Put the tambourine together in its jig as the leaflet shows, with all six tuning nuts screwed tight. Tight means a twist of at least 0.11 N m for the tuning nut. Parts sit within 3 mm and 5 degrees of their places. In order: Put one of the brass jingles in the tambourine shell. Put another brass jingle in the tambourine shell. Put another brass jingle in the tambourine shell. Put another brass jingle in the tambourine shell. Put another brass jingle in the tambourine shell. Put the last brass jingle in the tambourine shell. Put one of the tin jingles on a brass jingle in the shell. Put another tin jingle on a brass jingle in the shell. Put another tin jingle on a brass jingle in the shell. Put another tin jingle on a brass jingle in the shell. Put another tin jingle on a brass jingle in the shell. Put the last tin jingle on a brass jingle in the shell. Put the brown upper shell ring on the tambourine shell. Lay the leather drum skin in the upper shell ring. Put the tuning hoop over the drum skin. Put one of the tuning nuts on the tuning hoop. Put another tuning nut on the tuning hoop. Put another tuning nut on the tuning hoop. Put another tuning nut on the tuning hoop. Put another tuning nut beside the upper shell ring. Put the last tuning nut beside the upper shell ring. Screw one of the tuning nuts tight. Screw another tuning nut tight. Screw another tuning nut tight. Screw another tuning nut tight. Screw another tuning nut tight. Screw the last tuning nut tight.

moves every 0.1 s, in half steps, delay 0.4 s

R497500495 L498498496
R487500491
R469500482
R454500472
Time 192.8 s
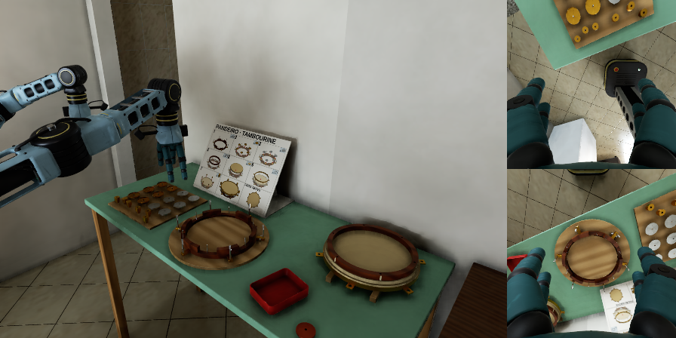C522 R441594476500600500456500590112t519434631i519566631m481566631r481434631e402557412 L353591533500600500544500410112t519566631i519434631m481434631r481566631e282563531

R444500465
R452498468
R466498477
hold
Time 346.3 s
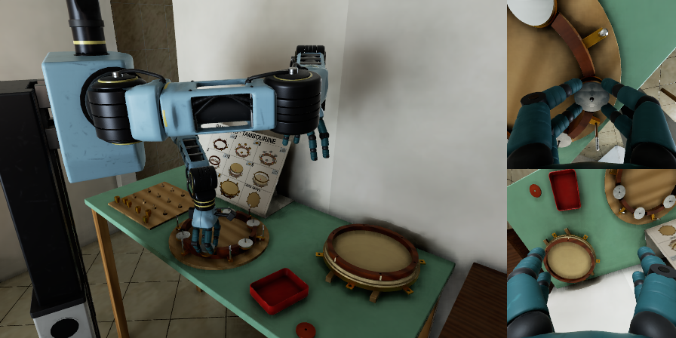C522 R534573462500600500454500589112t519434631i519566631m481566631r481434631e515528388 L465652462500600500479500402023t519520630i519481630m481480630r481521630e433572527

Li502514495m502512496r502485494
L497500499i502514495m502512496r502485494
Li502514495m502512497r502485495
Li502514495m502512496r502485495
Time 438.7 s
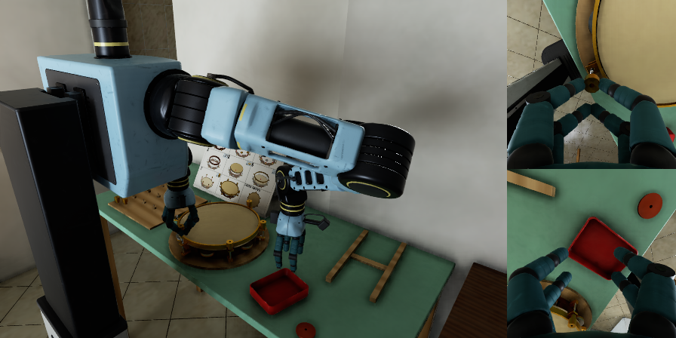C522 R523635428500600500467500406056t519464631i519536631m481535631r481464631e544545364 L448635459500600500591500541013t519515630i519485630m481494628r481505628e390582509

L498500501
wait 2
L497502499
L497506499
L497510499
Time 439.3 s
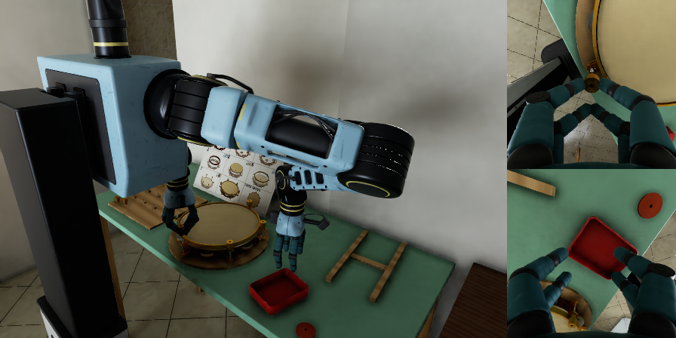C522 R523635428500600500467500406056t519464631i519536631m481535631r481464631e544545364 L448635459500600500591500540013t519515630i519485630m481494628r481505628e390582508

L497514499
L498514501
L497516499
L497516499
L497516499
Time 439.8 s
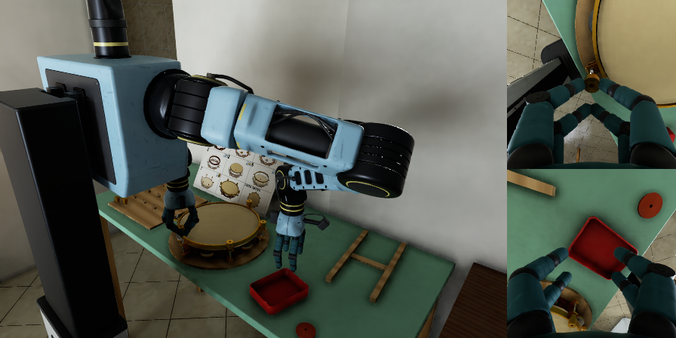C522 R523635428500600500467500406056t519464631i519536631m481535631r481464631e544545364 L448636460500600500591500541013t519515630i519485630m481494628r481505628e389582508

L497516499
L497514499
L497514499
L498514501
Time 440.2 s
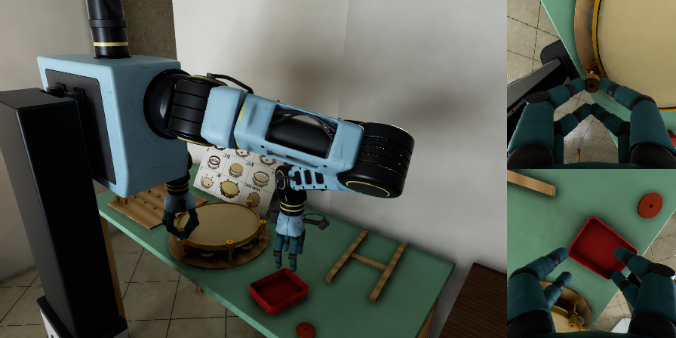C522 R523635428500600500467500406056t519464631i519536631m481535631r481464631e544545364 L448638460500600500591500540013t519515630i519485630m481494628r481505628e389583508

L500516500t499488495i501521490
L500516500
L497514499
L497510499
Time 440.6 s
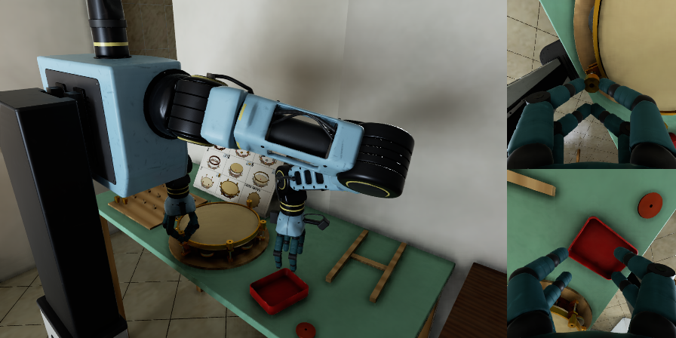C522 R523635428500600500467500406056t519464631i519536631m481535631r481464631e544545364 L448641459500600500591500540013t519515630i519485630m481494628r481505628e389583508

hold
hold
hold
Lt500492497i500515494m500510495r500491495
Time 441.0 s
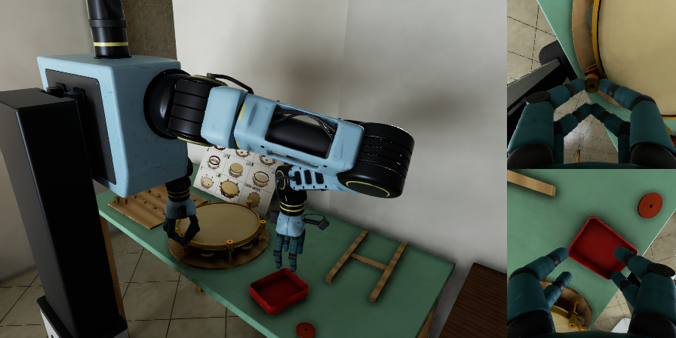C522 R523635428500600500467500406056t519464631i519536631m481535631r481464631e544545364 L448643460500600500591500541013t518515630i519485630m481494628r481505628e389583507

Lt500498499i500503499m500502499r500498499
Lt500502500i500498500m500498500r500502500
Lt500503500i500496500m500496500r500503500
Lt500507500i500493500m500491500r500509500
Lt500509500i500492500m500488501r500514501
L497498499t500505501i500495501m500488502r500514502
Lt500501501m500491502
L494492505
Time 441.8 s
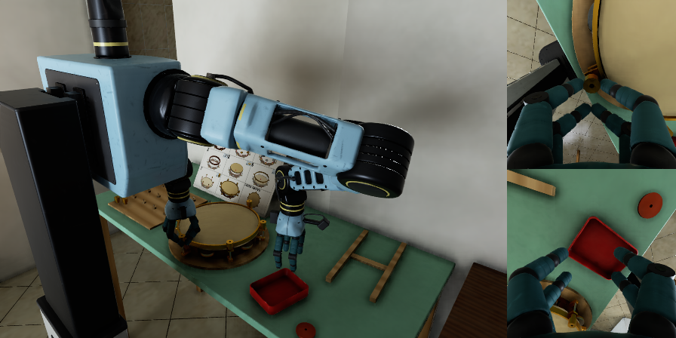C522 R523635428500600500467500406056t519464631i519536631m481535631r481464631e544545364 L448643460500600500591500541019t518518630i519483630m481491629r481507629e388583507

L484472522m500497501r500503501
L468458543
L446462574500498500500
L427476600m500499500
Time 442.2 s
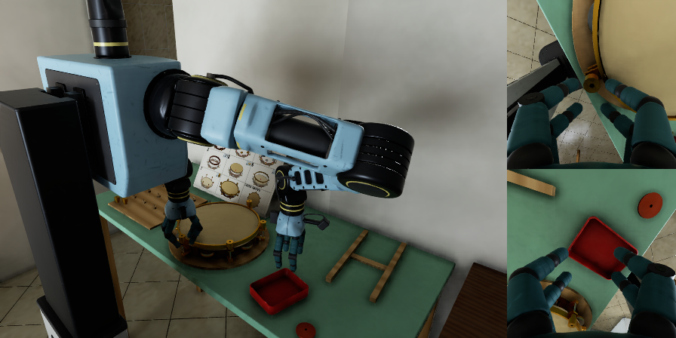C522 R523635428500600500467500406056t519464631i519536631m481535631r481464631e544545364 L448643460500600500591500540031t518524631i519477631m481479630r481521630e388583507

L415488617501496502500
L412494623501494502500
L410498624
L410498624502494499500
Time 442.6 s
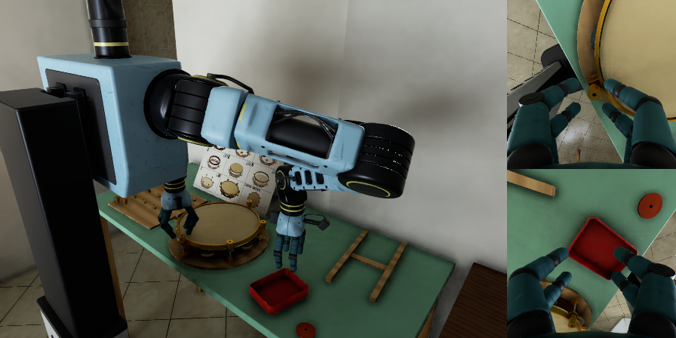C522 R523636428500600500467500406056t519464631i519536631m481535631r481464631e544545364 L443638467500600499591500541030t518523631i519477631m481477631r481523631e383579511

L407500623502494499500
L404498620502494499500
L401498619502494499500
L399498616503494501500
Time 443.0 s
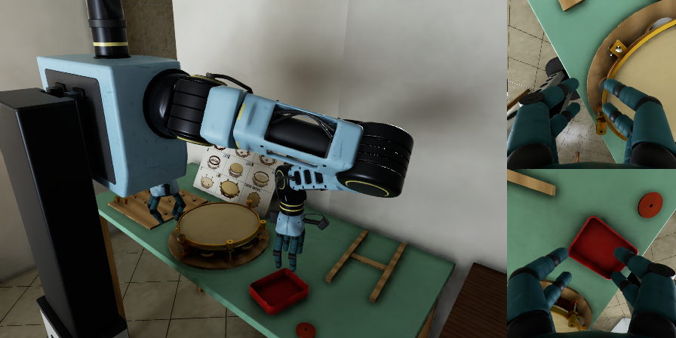C522 R523635429500600500467500406056t519464631i519536631m481535631r481464631e544545364 L430637485500600499590500543030t518523631i519477631m481477631r481523631e366565516

L396498613501494502500
L392498610501494502500
L389498608500494500500
L387498604502494499500
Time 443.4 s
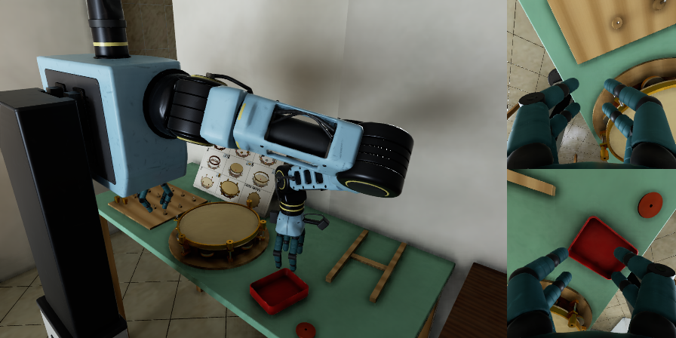C522 R523635429500600500467500406056t519464631i519536631m481535631r481464631e544545364 L416637504500600499589500546030t518523631i519477631m481477631r481523631e351547515

L387498604502494499500
L386500602503494501500e483462479
L388508602503494501500e488482486
L397522593503494501500
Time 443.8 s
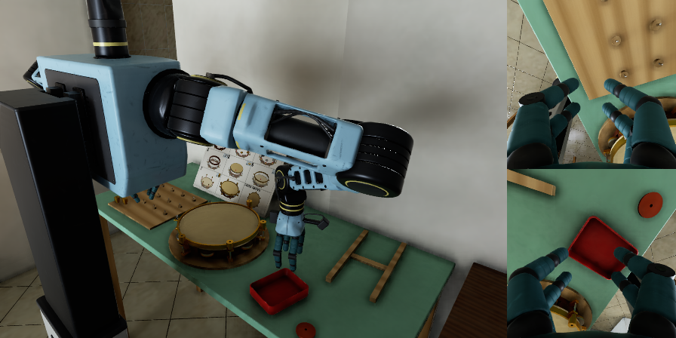C522 R523635429500600500467500406056t519464631i519536631m481535631r481464631e544545364 L400638521500600499588501548030t518523631i519477631m481477631r481523631e344533511

L422554568
L451572540
L478562518
hold
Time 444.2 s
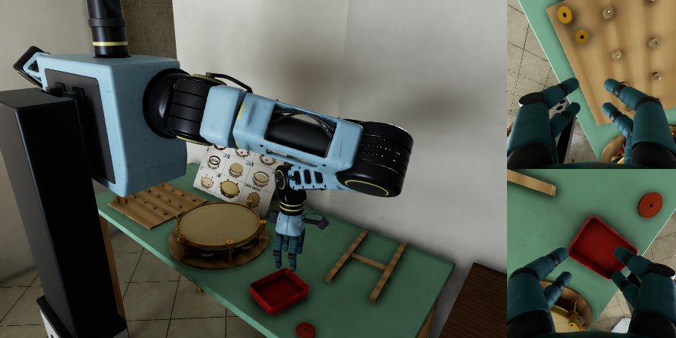C522 R523635429500600500467500406056t519464631i519536631m481535631r481464631e544545364 L382638537500600499586500551030t518523631i519477631m481477631r481523631e341526508

hold
hold
L500500496500498500500
hold
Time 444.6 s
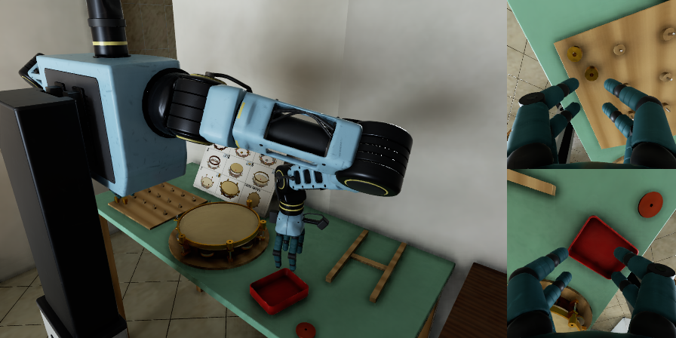C522 R523635429500600500467500406056t519464631i519536631m481535631r481464631e544545364 L374647544500600500585500552030t518523631i519477631m481477631r481523631e342531510

hold
hold
L499514498
L499526498
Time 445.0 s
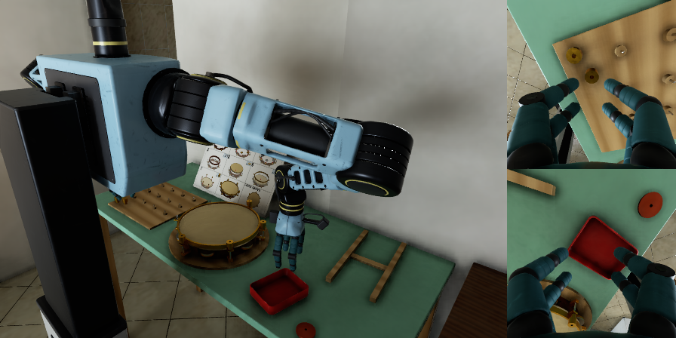C522 R523635429500600500467500406056t519464631i519536631m481535631r481464631e544545364 L374648544500600500585500553030t518523631i519477631m481477631r481523631e343532510

L499538498
L499538498
L499530498
L499516498
L501506497502498499500
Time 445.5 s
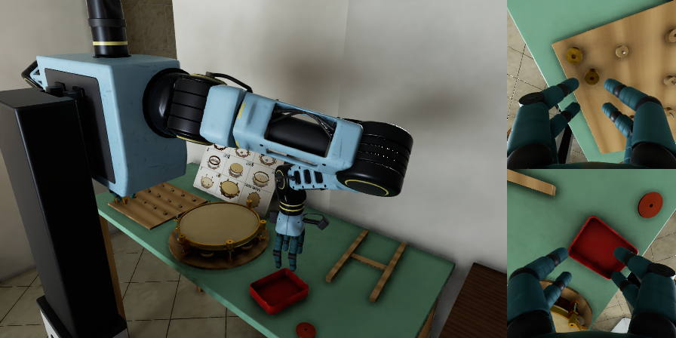C522 R523635429500600500467500406056t519464631i519536631m481535631r481464631e544545364 L374651544500600500585500553030t518523631i519477631m481477631r481523631e344535511

hold
hold
hold
Lt501494500i500506500m500506500r500495500
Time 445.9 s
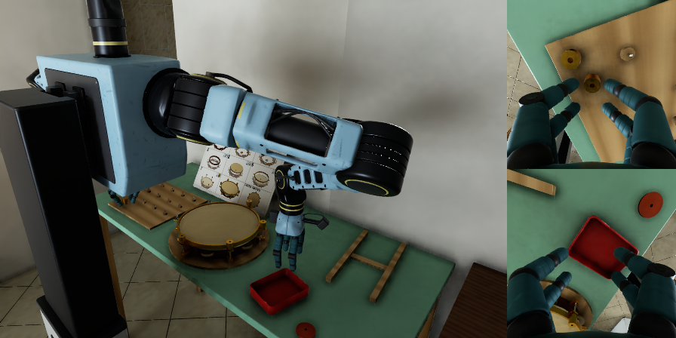C522 R523635429500600500467500406056t519464631i519536631m481535631r481464631e544545364 L374655544500600499585500553030t518523631i519477631m481477631r481523631e345537512

Lt501490500m500510500
Lt500495500r500495500
Lt500495500i500506500m500505500r500495500
Lt500497500i500506500m500503500r500495500
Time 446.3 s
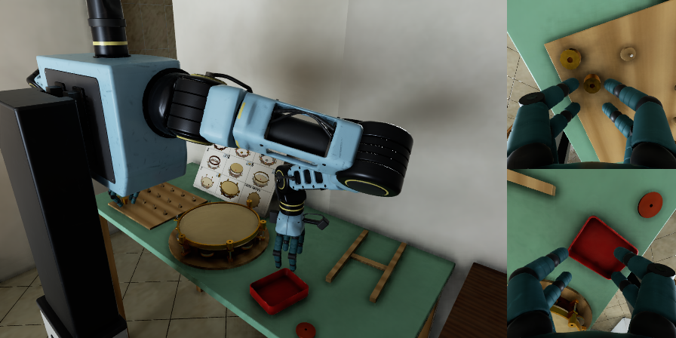C522 R523635429500600500467500406056t519464631i519536631m481535631r481464631e544545364 L374656544500600500584500554030t518523631i519477631m481477631r481523631e345537512

Lt500499500i500502500m500501500r500499500
Lt500492497i500512495m500511496r500489496
Lt500485493i500522489m500520490r500481491
Li500523489m500520490r500481491
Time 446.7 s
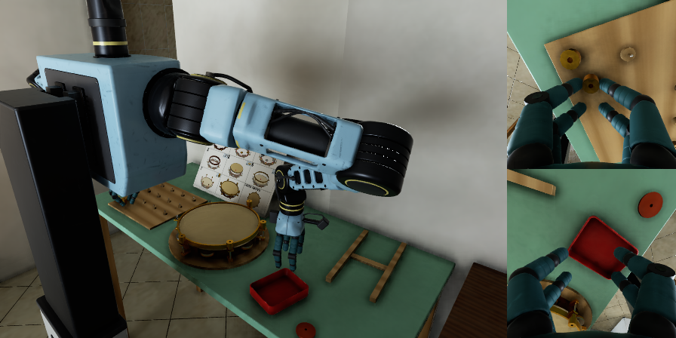C522 R523635429500600500467500406056t519464631i519536631m481535631r481464631e544545364 L374655544500600500584500554017t519516631i519482632m481486631r481517631e345537512

Li500521491m500513494r500488494
Lt500487495i500520492m500509496r500491496
Lt500488495i500519492r500492496
L499494498t500489496i500518492m500508496r500492497
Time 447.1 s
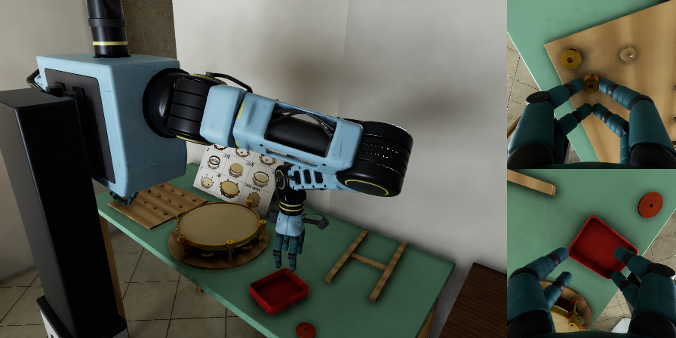C522 R523635429500600500467500406056t519464631i519536631m481535631r481464631e544545364 L374656544500600500584500554014t519514631i519484631m481495627r481507628e345537512

L499474498m500507497r500493497
L501448497i500517493
L505414497t500490496r500493497
L512390494m500506497r500494497
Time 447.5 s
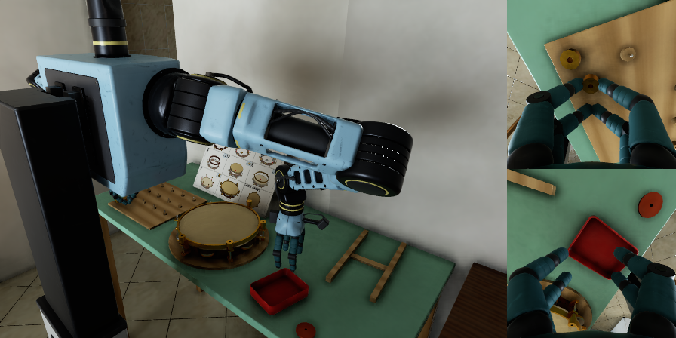C522 R523635429500600500467500406056t519464631i519536631m481535631r481464631e544545364 L374656544500600500584500554014t519514630i519484631m481496627r481507628e345537512

L546398486i500516493
L584422476498502501500t500490497i500516494
L619454469r500495498
L637478465m500505498
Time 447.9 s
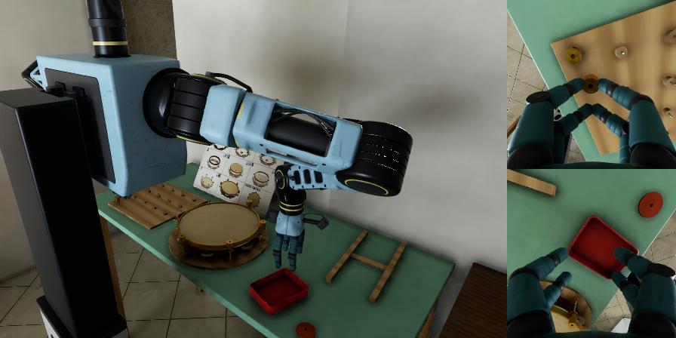C522 R523635429500600500467500406056t519464631i519536631m481535631r481464631e544545364 L375647544500600501584500554014t519514631i519484631m481495628r481507628e343533510

L643490464
L645494463t500492497i500514495m500504499r500496499
L645496463i500513495m500503499r500497499
L647496462t500493497i500512495m500502499r500498499
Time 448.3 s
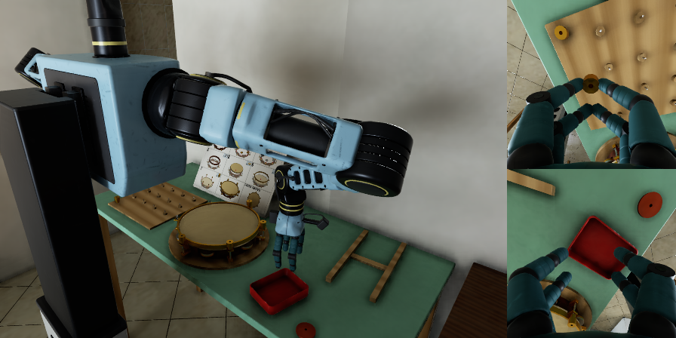C522 R523635428500600500467500406056t519464631i519536631m481535631r481464631e544545364 L387636541500600500585500553014t519514631i519484631m481495628r481508628e341527508

L647496462t500494498i500511496m500501499r500499499
L647496462i500510496
L647496464e599578535
L647496462t500493498i500512496m500502499r500498499
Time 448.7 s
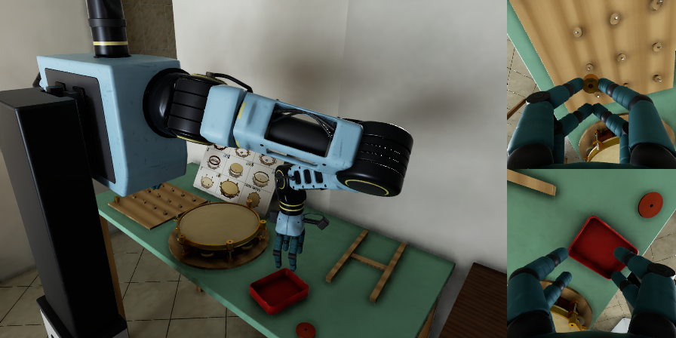C522 R523635429500600500467500406056t519464631i519536631m481535631r481464631e544545364 L409635536499600500585501553014t519514631i519484631m481495628r481508629e347538514

L647496462501502497500r500497499
L644496461t500492497i500513495m500503499
L638496464
L624496466t500493497i500512495m500502499r500498499
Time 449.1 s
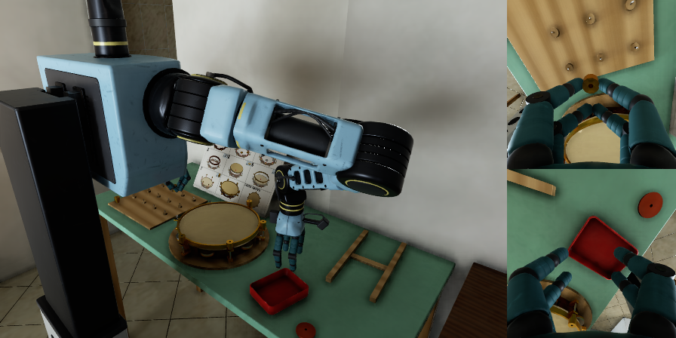C522 R523635429500600500467500406056t519464631i519536631m481535631r481464631e544545364 L432635530499600499585501553015t519514631i519484631m481495628r481509628e359551519

L587496476502500499500
L548496485
Lm500503499r500497499
Lt500491497i500514495m500505498r500495498
